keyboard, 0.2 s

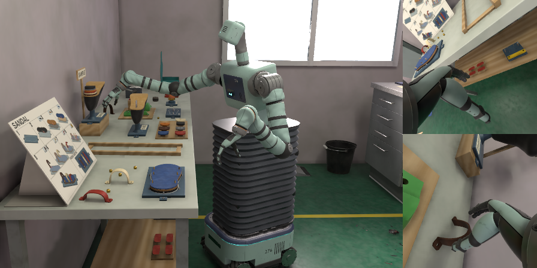R -545 482 2375, -40 88 26, -55 0 -83, 71, tips 13 -2 104, 18 81 106, 3 81 105. L 125 560 1624, 11 99 6, 88 -13 45, 81, tips 13 10 103, 18 -89 104, 3 -90 105. Base. Camera 548, 0 27 96, 100 -1 0

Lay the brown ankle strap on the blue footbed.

R> a8 f14 w6 e1
